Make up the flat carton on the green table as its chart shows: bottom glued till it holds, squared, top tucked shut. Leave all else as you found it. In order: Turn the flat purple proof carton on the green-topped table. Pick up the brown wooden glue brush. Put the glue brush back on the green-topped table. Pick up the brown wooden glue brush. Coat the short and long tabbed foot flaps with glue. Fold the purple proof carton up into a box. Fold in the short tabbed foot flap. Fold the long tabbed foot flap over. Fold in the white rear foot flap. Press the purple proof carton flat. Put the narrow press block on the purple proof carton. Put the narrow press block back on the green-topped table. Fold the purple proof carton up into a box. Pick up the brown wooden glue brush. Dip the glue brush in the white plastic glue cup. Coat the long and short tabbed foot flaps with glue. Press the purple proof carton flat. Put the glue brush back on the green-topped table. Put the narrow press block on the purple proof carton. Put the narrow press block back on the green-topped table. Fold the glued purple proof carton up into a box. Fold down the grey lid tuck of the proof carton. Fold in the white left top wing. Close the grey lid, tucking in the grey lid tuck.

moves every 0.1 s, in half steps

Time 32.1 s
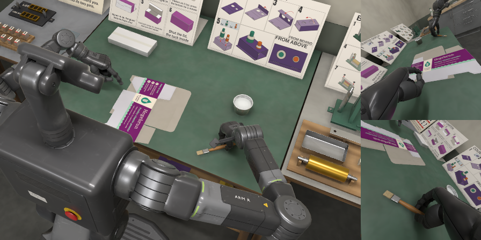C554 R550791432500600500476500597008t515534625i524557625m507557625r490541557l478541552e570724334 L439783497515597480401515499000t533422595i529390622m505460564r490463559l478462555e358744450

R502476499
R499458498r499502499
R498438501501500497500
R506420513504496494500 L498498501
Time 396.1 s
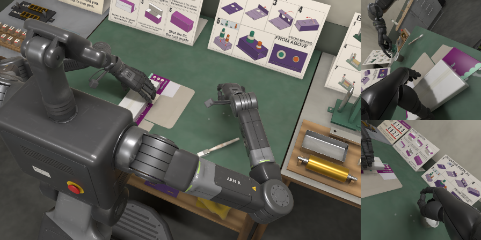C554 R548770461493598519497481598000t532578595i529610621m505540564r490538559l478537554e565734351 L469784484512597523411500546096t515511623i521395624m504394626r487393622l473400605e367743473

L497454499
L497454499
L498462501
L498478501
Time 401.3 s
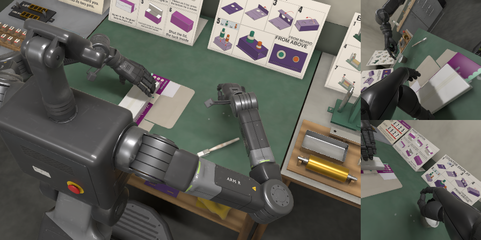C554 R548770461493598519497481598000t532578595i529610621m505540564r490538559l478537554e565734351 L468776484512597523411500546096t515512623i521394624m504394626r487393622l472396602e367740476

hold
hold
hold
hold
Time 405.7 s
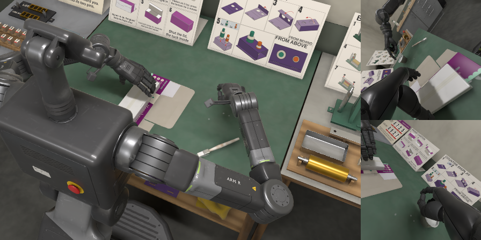C554 R548770461493598519497481598000t532578595i529610621m505540564r490538559l478537554e565734351 L468776484512597523411500546096t515512623i521394624m504394626r487393622l472396602e367740476

hold
hold
hold
hold
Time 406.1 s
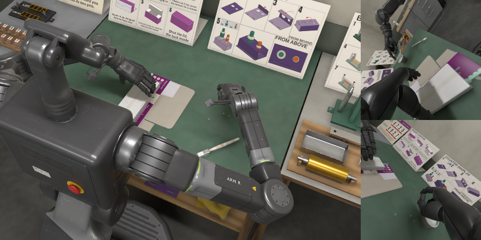C554 R548770461493598519497481598000t532578595i529610621m505540564r490538559l478537554e565734351 L468776484512597523411500546096t515512623i521394624m504394626r487393622l472396602e367740476

hold
hold
hold
hold
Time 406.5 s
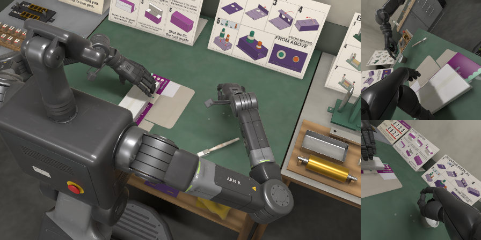C554 R548770461493598519497481598000t532578595i529610621m505540564r490538559l478537554e565734351 L468776484512597523411500546096t515512623i521394624m504394626r487393622l472396602e367740476

hold
hold
hold
hold
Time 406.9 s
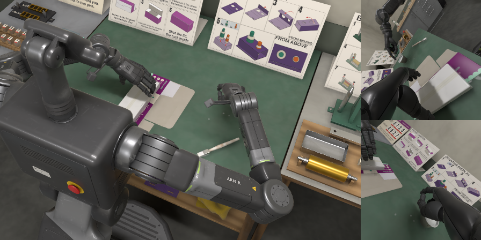C554 R548770461493598519497481598000t532578595i529610621m505540564r490538559l478537554e565734351 L468776484512597523411500546096t515512623i521394624m504394626r487393622l472396602e367740476

hold
hold
hold
hold
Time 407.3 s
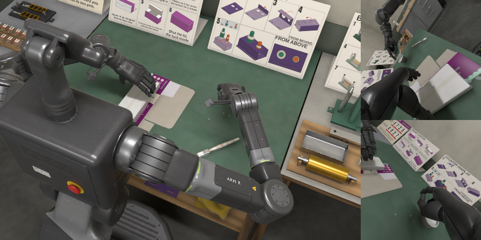C554 R548770461493598519497481598000t532578595i529610621m505540564r490538559l478537554e565734351 L468776484512597523411500546096t515512623i521394624m504394626r487393622l472396602e367740476

hold
hold
hold
hold
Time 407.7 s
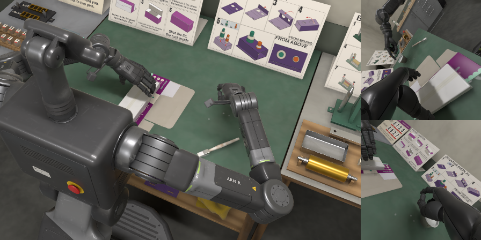C554 R548770461493598519497481598000t532578595i529610621m505540564r490538559l478537554e565734351 L468776484512597523411500546096t515512623i521394624m504394626r487393622l472396602e367740476

hold
hold
hold
hold
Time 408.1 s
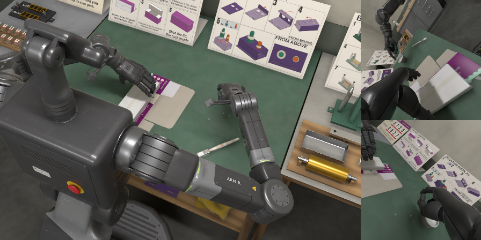C554 R548770461493598519497481598000t532578595i529610621m505540564r490538559l478537554e565734351 L468776484512597523411500546096t515512623i521394624m504394626r487393622l472396602e367740476

hold
hold
hold
hold
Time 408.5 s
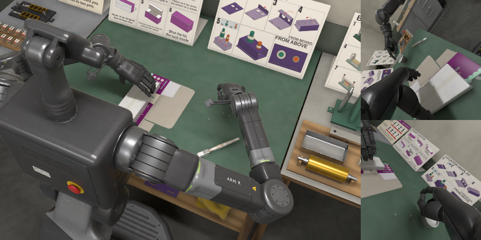C554 R548770461493598519497481598000t532578595i529610621m505540564r490538559l478537554e565734351 L468776484512597523411500546096t515512623i521394624m504394626r487393622l472396602e367740476

hold
hold
hold
hold
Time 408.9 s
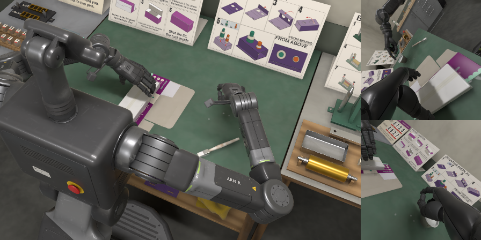C554 R548770461493598519497481598000t532578595i529610621m505540564r490538559l478537554e565734351 L468776484512597523411500546096t515512623i521394624m504394626r487393622l472396602e367740476

hold
hold
hold
hold
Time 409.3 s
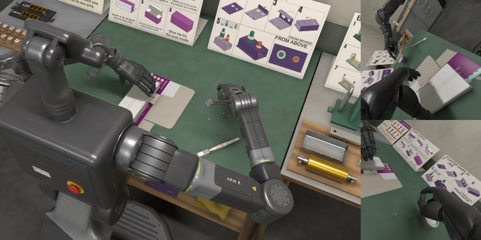C554 R548770461493598519497481598000t532578595i529610621m505540564r490538559l478537554e565734351 L468776484512597523411500546096t515512623i521394624m504394626r487393622l472396602e367740476

hold
hold
hold
hold
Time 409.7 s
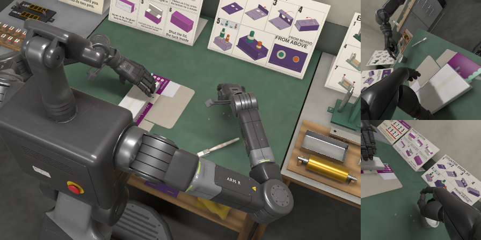C554 R548770461493598519497481598000t532578595i529610621m505540564r490538559l478537554e565734351 L468776484512597523411500546096t515512623i521394624m504394626r487393622l472396602e367740476

hold
hold
hold
hold
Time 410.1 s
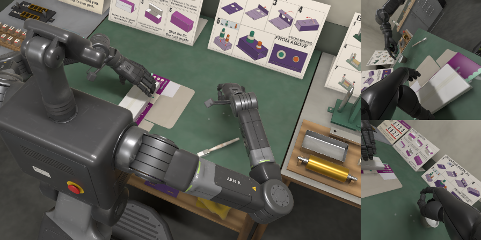C554 R548770461493598519497481598000t532578595i529610621m505540564r490538559l478537554e565734351 L468776484512597523411500546096t515512623i521394624m504394626r487393622l472396602e367740476

hold
hold
hold
hold
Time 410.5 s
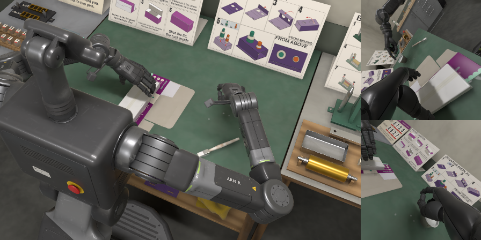C554 R548770461493598519497481598000t532578595i529610621m505540564r490538559l478537554e565734351 L468776484512597523411500546096t515512623i521394624m504394626r487393622l472396602e367740476

hold
hold
hold
hold
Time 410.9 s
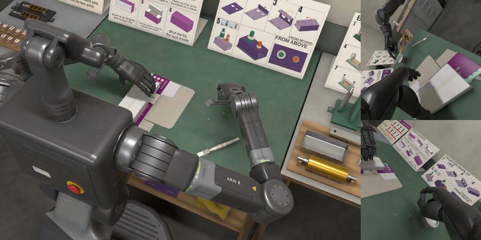C554 R548770461493598519497481598000t532578595i529610621m505540564r490538559l478537554e565734351 L468776484512597523411500546096t515512623i521394624m504394626r487393622l472396602e367740476

hold
hold
hold
hold
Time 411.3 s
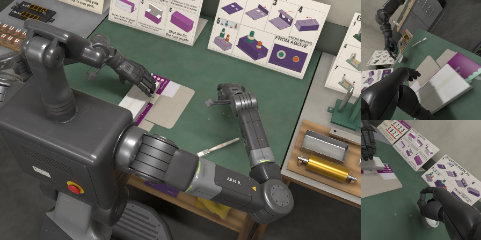C554 R548770461493598519497481598000t532578595i529610621m505540564r490538559l478537554e565734351 L468776484512597523411500546096t515512623i521394624m504394626r487393622l472396602e367740476

hold
hold
hold
hold
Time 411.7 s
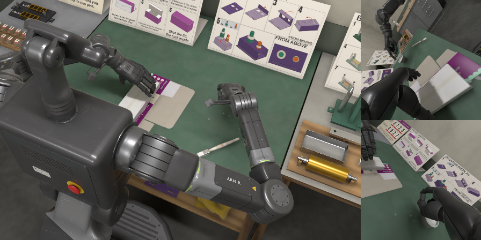C554 R548770461493598519497481598000t532578595i529610621m505540564r490538559l478537554e565734351 L468776484512597523411500546096t515512623i521394624m504394626r487393622l472396602e367740476

hold
hold
hold
hold
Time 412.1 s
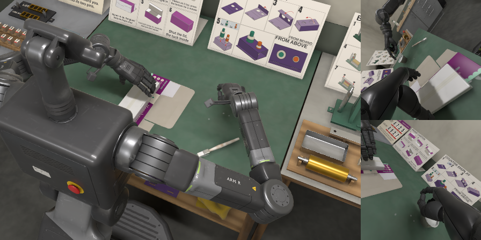C554 R548770461493598519497481598000t532578595i529610621m505540564r490538559l478537554e565734351 L468776484512597523411500546096t515512623i521394624m504394626r487393622l472396602e367740476

hold
hold
hold
hold
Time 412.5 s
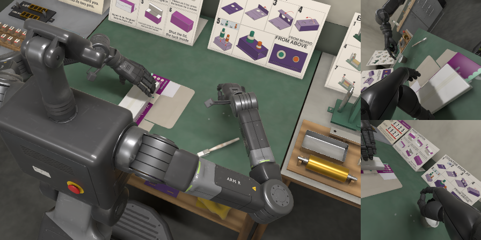C554 R548770461493598519497481598000t532578595i529610621m505540564r490538559l478537554e565734351 L468776484512597523411500546096t515512623i521394624m504394626r487393622l472396602e367740476

hold
hold
hold
hold
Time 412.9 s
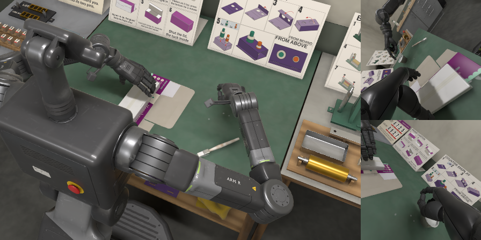C554 R548770461493598519497481598000t532578595i529610621m505540564r490538559l478537554e565734351 L468776484512597523411500546096t515512623i521394624m504394626r487393622l472396602e367740476

hold
hold
hold
hold
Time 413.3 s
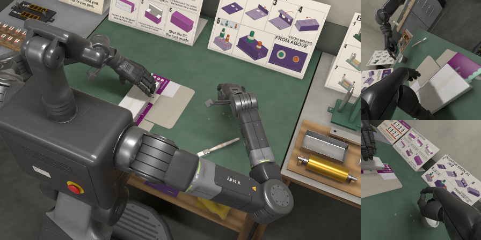C554 R548770461493598519497481598000t532578595i529610621m505540564r490538559l478537554e565734351 L468776484512597523411500546096t515512623i521394624m504394626r487393622l472396602e367740476

hold
hold
hold
hold
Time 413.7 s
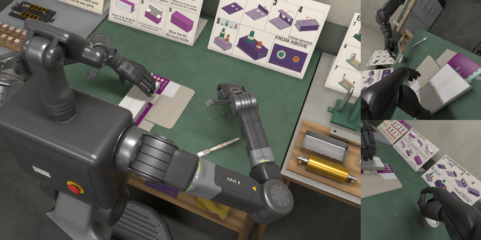C554 R548770461493598519497481598000t532578595i529610621m505540564r490538559l478537554e565734351 L468776484512597523411500546096t515512623i521394624m504394626r487393622l472396602e367740476

hold
hold
hold
hold
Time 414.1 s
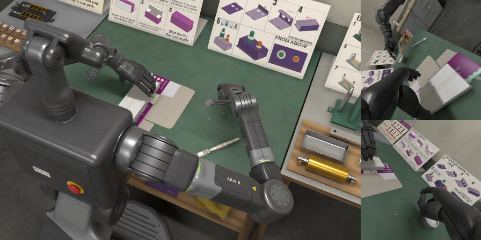C554 R548770461493598519497481598000t532578595i529610621m505540564r490538559l478537554e565734351 L468776484512597523411500546096t515512623i521394624m504394626r487393622l472396602e367740476

hold
hold
hold
hold
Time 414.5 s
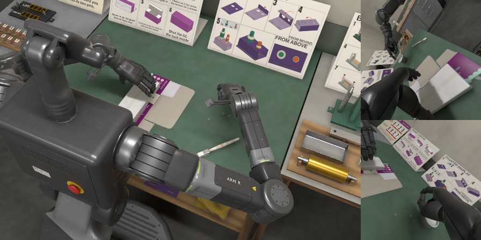C554 R548770461493598519497481598000t532578595i529610621m505540564r490538559l478537554e565734351 L468776484512597523411500546096t515512623i521394624m504394626r487393622l472396602e367740476

hold
hold
hold
hold
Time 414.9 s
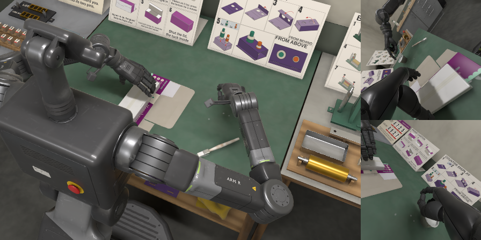C554 R548770461493598519497481598000t532578595i529610621m505540564r490538559l478537554e565734351 L468776484512597523411500546096t515512623i521394624m504394626r487393622l472396602e367740476

hold
hold
hold
hold
